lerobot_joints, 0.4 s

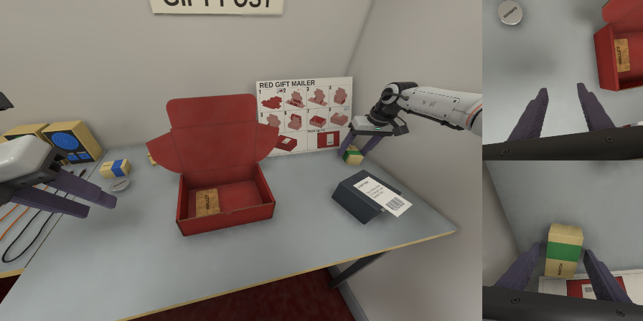R joints 103 50 -119 45 -72 71 6, 606 -538 29, 20 -5 -98, 24 97 0, 74. L joints 109 75 -86 126 -76 86 -121, 388 255 147, 23 -22 -95, 7 -97 24, 50. Torso joints 253. Base. Head -9 40. Camera 154 -13 432, 76 -11 -64, -15 -99 0
{"right_j1.pos": 102.6, "right_j2.pos": 49.6, "right_j3.pos": -118.9, "right_j4.pos": 45.0, "right_j5.pos": -71.7, "right_j6.pos": 70.5, "right_j7.pos": 6.2, "right_grip.pos": 57, "left_j1.pos": 109.1, "left_j2.pos": 74.7, "left_j3.pos": -86.5, "left_j4.pos": 126.4, "left_j5.pos": -75.6, "left_j6.pos": 86.3, "left_j7.pos": -120.9, "left_grip.pos": 39, "t1.pos": 253.2, "forward.pos": 0.0, "left.pos": 0.0, "turn_left.pos": 0.0, "pan.pos": -8.5, "tilt.pos": 40.1}

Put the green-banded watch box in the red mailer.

{"right_j1.pos": 102.3, "right_j2.pos": 49.7, "right_j3.pos": -118.9, "right_j4.pos": 45.2, "right_j5.pos": -71.7, "right_j6.pos": 70.2, "right_j7.pos": 6.2, "right_grip.pos": 53, "left_j1.pos": 109.1, "left_j2.pos": 74.7, "left_j3.pos": -86.5, "left_j4.pos": 126.4, "left_j5.pos": -75.6, "left_j6.pos": 86.3, "left_j7.pos": -120.8, "left_grip.pos": 39, "t1.pos": 253.2, "forward.pos": -0.1, "left.pos": 0.1, "turn_left.pos": 0.0, "pan.pos": -8.5, "tilt.pos": 40.1}
